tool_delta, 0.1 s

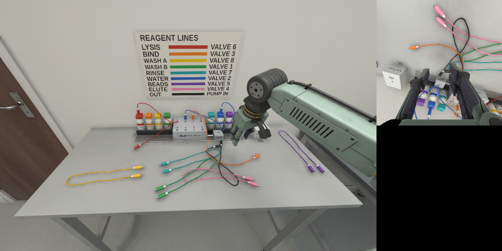R 205 358 421, 3 95 30, -95 12 -29, 45. Base. Head 6 36. Camera 1364, 0 58 81, 100 0 0

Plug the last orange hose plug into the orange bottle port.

R507480507501508541500 E500501
